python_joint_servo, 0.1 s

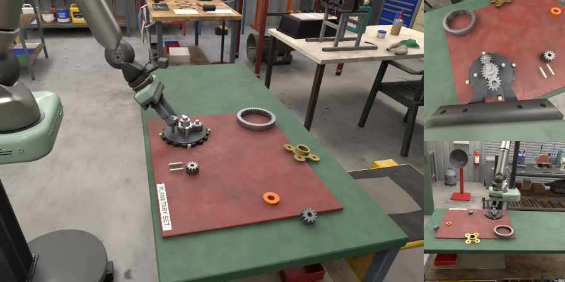R joints -2 17 -14 138 -5 -11 11, 490 -99 76, 56 -16 -81, -27 -96 0, 32. Torso joints 536. Camera 401 -926 525, 21 82 -54, 97 -23 4
arm.servo_j([-0.033, 0.302, -0.246, 2.417, -0.094, -0.190, 0.194])
arm.gripper.move(0.032)
torso.move(0.536)

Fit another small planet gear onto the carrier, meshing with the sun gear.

arm.servo_j([-0.027, 0.331, -0.240, 2.420, -0.095, -0.222, 0.198])
arm.gripper.move(0.022)
